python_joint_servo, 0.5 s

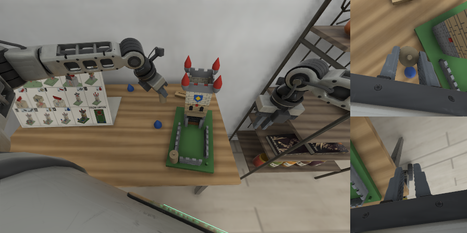R joints 81 40 -91 96 -98 84 46, 460 -171 133, 0 -1 -100, 20 -98 0, 18. L joints 73 60 -83 111 68 -64 26, 480 219 153, 36 -18 -91, -47 -88 -1, 31. Torso joints 461. Base. Head 20 53. Camera 110 26 526, 57 21 -79, 34 -94 0
right.servo_j([1.409, 0.699, -1.591, 1.684, -1.709, 1.467, 0.794])
right.gripper.move(0.018)
left.servo_j([1.272, 1.044, -1.447, 1.946, 1.191, -1.122, 0.461])
left.gripper.move(0.031)
torso.move(0.461)
base.move(0.000, 0.000, 0.000)
head.move(0.349, 0.918)

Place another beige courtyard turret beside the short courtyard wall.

right.servo_j([1.411, 0.700, -1.591, 1.684, -1.708, 1.469, 0.795])
left.servo_j([1.314, 0.980, -1.478, 2.328, 1.069, -1.302, 0.857])
left.gripper.move(0.021)
torso.move(0.460)
head.move(0.347, 0.919)
